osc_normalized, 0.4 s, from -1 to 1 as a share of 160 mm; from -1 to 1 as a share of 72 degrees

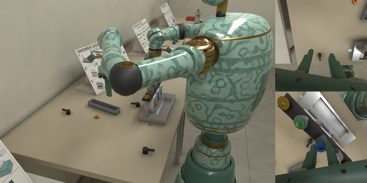R 361 -34 194, 1 1 -100, -96 28 0, 23. L 350 338 270, 0 0 -100, 1 -100 0, 39. Base. Camera -217 1070 730, 47 -76 -45, -85 -52 0

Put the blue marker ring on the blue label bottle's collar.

[0.001, 0.000, -0.061, 0.000, 0.000, 0.000, 0.76, 0.000, 0.000, 0.000, 0.000, 0.000, 0.000, 0.29, 0.000, 0.000, 0.000]
